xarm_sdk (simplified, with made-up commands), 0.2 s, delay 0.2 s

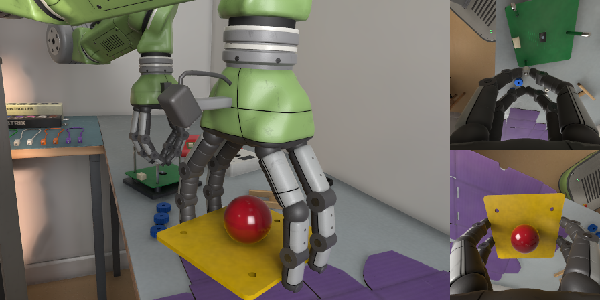R 588 -255 114, 0 0 -100, -85 52 0, 110, tips 19 -63 148, 18 63 147, -18 63 147, -18 -63 147. L 373 34 85, 8 -7 -99, 69 73 0, 7, tips 18 13 147, 18 -10 147, -18 -4 146, -18 7 146. Base. Camera 632 -545 270, -22 94 -26, 97 24 4
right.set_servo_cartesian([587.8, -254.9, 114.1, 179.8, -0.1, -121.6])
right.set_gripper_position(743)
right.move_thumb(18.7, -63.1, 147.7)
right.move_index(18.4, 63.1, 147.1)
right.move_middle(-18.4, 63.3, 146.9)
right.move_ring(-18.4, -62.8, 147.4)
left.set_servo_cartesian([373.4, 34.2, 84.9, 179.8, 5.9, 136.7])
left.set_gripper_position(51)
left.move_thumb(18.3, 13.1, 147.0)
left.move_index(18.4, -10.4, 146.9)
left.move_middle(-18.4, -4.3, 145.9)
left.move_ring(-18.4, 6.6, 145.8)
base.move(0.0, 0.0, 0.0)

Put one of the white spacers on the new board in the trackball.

right.set_servo_cartesian([587.9, -254.9, 114.5, 179.8, -0.1, -121.6])
right.set_gripper_position(646)
right.move_thumb(18.7, -47.0, 149.7)
right.move_index(18.4, 36.4, 149.2)
right.move_middle(-18.4, 37.3, 148.8)
right.move_ring(-18.4, -29.6, 149.1)
left.set_servo_cartesian([373.9, 33.9, 60.9, 179.8, 5.9, 136.7])
left.set_gripper_position(0)
left.move_thumb(18.3, 0.2, 141.6)
left.move_index(18.4, 8.3, 138.6)
left.move_middle(-18.4, 11.0, 138.1)
left.move_ring(-18.4, -8.0, 138.9)
base.move(-0.1, 0.0, 0.0)
